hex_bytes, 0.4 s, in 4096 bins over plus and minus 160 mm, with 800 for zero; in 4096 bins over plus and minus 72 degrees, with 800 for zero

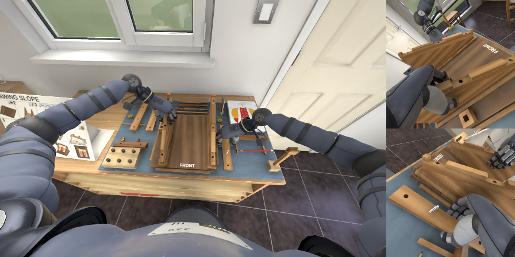R 166 568 341, 0 100 1, -100 0 6, 38, tips 15 19 125, 21 72 126, 4 72 125, -12 72 122, -28 73 109. L -127 475 411, 5 100 -2, -99 5 13, 18, tips 15 -31 124, 21 -64 125, 4 -63 125, -13 -62 122, -28 -62 109. Base. Head 6 52. Camera 1377, 0 79 61, 100 0 0

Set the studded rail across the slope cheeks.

7FC801776800800800CB582694D7897F375E7CE8007CA7E87FE7D97F780A7EF8008027F066080080080060B7FF91280180071280080070D8008007067FF7FB6E4804800800800800800
